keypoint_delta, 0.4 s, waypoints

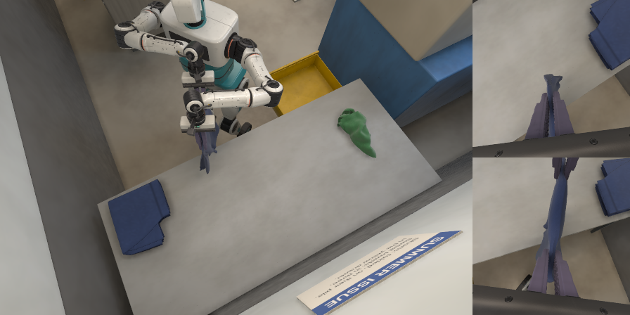R -173 1032 605, 2 93 -37, -100 1 -3, 11. L -165 1034 418, 1 97 -25, -100 0 -3, 9. Base. Camera 2154, -2 94 33, 100 2 0

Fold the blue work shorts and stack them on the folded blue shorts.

R500500501494500499504500500 L501500500504499499495499498
